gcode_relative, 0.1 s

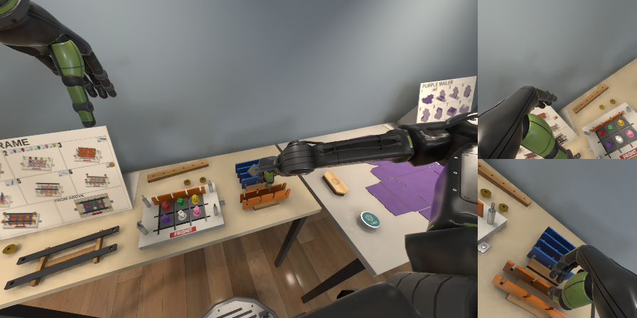R 434 -224 93, -1 0 -100, 100 -1 -1, 11, tips 15 34 124, 23 60 125, 6 60 125, -10 41 65, -22 39 60. L 443 127 424, 0 0 -100, -100 0 0, 96, tips 15 12 123, 21 -106 124, 4 -106 125, -13 -107 122, -28 -104 102. Base. Camera 102 -25 550, 70 -22 -68, -29 -96 0

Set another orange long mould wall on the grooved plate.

T1 G91 G1 X0.6 Y1.6 Z-0.3 A0.0 B0.0 C0.0 S11.5
